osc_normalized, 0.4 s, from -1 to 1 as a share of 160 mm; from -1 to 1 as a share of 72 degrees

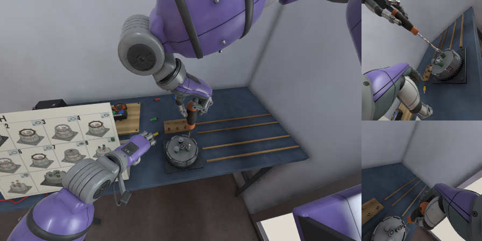R 399 -123 268, 1 -1 -100, 9 -100 1, 26, tips 15 27 124, 24 67 126, 6 68 125, -10 43 56. L 408 48 95, 41 -3 -91, -59 75 -29, 70, tips 15 -4 125, 21 -89 125, 4 -89 125, -12 -90 122. Base. Camera 132 -20 539, 65 -17 -74, -25 -97 0

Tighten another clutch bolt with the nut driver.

[0.000, 0.000, 0.000, 0.001, 0.003, 0.173, 0.35, -0.011, -0.080, 0.016, 0.008, 0.048, 0.009, 0.000, 0.048, 0.011, 0.000, 0.000, 0.000, 0.000, 0.000, 0.000, 0.000, 0.000, 0.000, -0.46, 0.000, 0.000, 0.000, 0.000, 0.000, 0.000, 0.000, 0.000, 0.000, 0.000, 0.000, 0.000, 0.000, 0.000, 0.000]
